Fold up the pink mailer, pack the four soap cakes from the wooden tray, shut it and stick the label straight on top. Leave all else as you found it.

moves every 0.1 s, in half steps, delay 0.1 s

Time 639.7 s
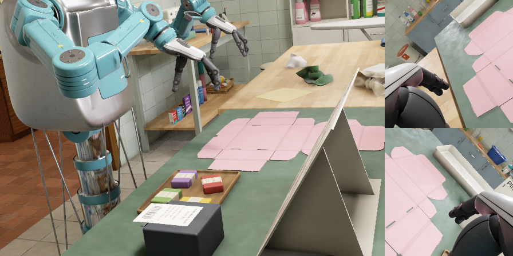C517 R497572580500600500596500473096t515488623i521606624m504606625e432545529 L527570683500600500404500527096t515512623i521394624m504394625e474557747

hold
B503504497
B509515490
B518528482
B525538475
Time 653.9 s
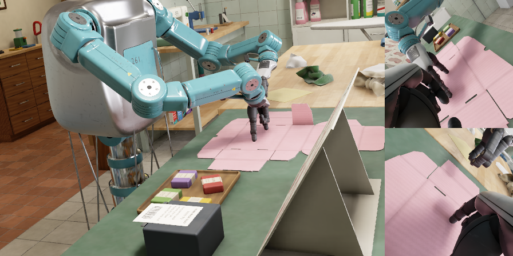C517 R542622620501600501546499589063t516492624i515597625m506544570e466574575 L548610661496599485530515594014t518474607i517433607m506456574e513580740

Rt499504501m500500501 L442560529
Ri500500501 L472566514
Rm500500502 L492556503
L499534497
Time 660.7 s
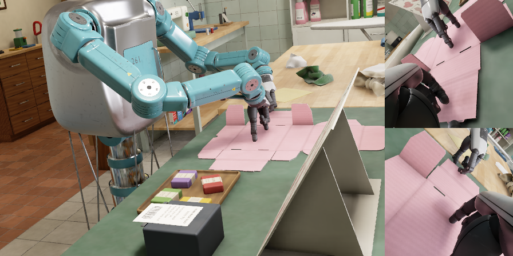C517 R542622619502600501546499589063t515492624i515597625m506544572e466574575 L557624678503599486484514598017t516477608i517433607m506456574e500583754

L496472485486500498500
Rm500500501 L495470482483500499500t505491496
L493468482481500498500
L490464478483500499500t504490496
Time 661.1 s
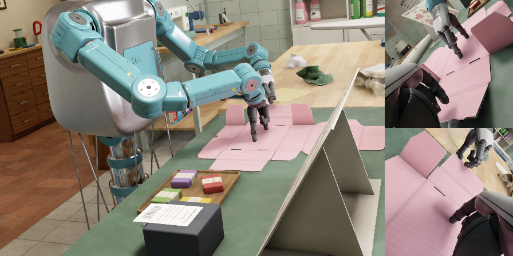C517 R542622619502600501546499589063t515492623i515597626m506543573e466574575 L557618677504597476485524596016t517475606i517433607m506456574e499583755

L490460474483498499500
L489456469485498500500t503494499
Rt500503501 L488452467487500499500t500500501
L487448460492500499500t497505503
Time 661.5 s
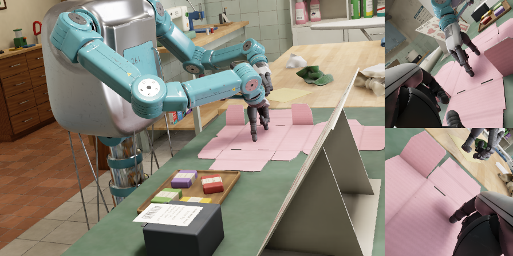C517 R542622619501600501546499589062t515493623i515598625m506544573e466574575 L554609671506594465484535592007t521467603i517433607m506456574e498583756

L482450451494500499500t497506503
L479454443t497505502
L475458437498500499500
L474466430
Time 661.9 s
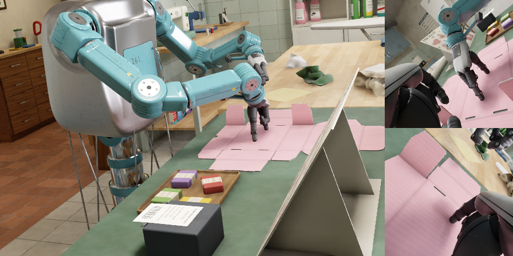C517 R542622619501600501546499589062t515493624i515597626m506544573e466574575 L550598660506592462485538591013t518473606i517433607m506456574e500584753

L472476425502500501500
L472486423504500502500
L473496427508500501500
L480502446
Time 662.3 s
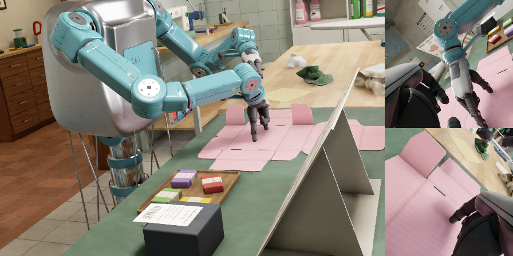C517 R542622619501600501546499589063t515493624i515597626m506544573e466574575 L543593645506593464485537592014t517473606i517433607m506456574e505586742

L492502473
R496518498 L501486494
R496498498 L503458499
R496490498 L503454499e519488486
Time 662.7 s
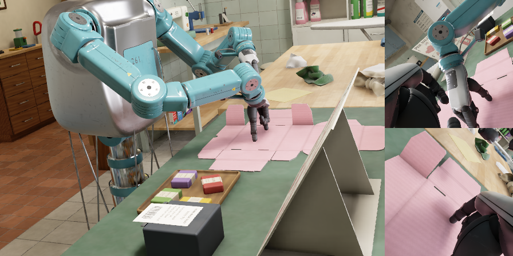C517 R542622619501600500546499589062t514493624i515598625m506544573e466574575 L541591639506594466484535593014t517473606i517433607m506456574e507586736

R498488499 L500474500e508494491
Rm500500501 Le502498496
hold
L502502501502500501500
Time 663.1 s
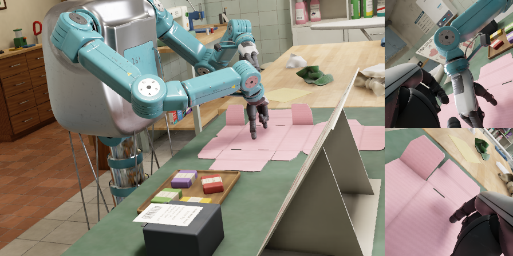C517 R541620619500600500546500589060t515495624i515598625m506543574e466574574 L541586639506594466485535592014t517473606i517433607m506456574e510585734

hold
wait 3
L500500500
L497500501
hold
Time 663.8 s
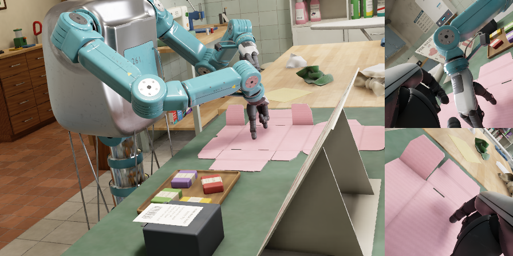C517 R541620619500600500546500589060t515495624i515598625m506543574e466574574 L541586639506594467484534593014t517473606i517433607m506456574e510585734

hold
hold
R500520500 L511520535506506501500
R500536500 L521540572513510501500
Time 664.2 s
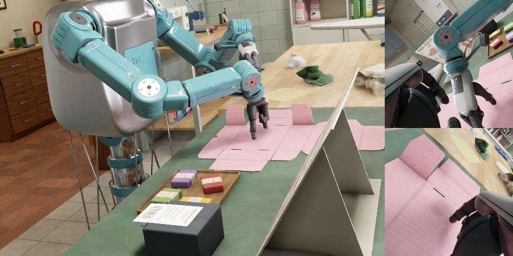C517 R541621619500600500546500589060t515495624i515598625m506543574e466574574 L541586640505594467485534593014t517473606i517433607m506456574e510585734

R501530503 L526552592514510502500
R498528499i500501500 L528552591514510502500
Ri500502500 L531554585514510502500
Rt500504501 L532556583514508504500
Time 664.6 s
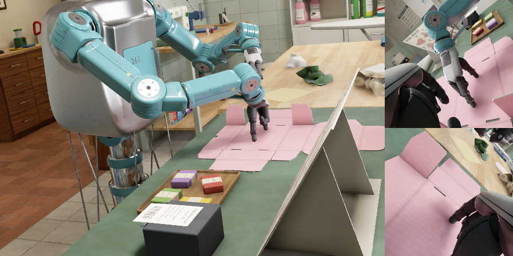C517 R542622619501600501546499589062t515493624i515596626m506543574e466574575 L546597659503597476492524597014t517473606i517433607m506456574e508581747

Ri500503499 L535564576512500503500
Rt500504501i500504499 L539574567510490502500
Rt500505501 L539580556508484501500e474510515
L537578546506484501500
